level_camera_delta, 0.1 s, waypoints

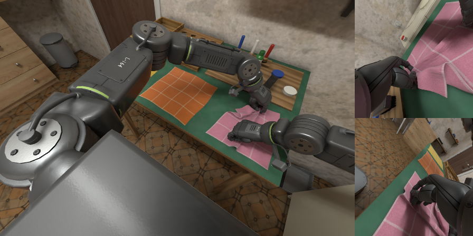R 207 459 199, 6 99 9, -82 -1 57, 0, tips 13 55 98, 17 57 105, 4 33 101, -11 44 103, -23 45 91. L 308 458 343, 13 98 17, -82 1 57, 0, tips 18 -54 93, 18 -61 104, 5 -28 99, -11 -42 102, -23 -44 92. Base. Head 34 57. Camera 1271, 0 84 54, 100 0 0

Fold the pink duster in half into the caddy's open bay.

R500500501500500499501t506523482i499480493m500496498r500500500l500500500 L500501501500500501500t500494496i500518495m500499499r500500500l500499500 B500500500 E497497
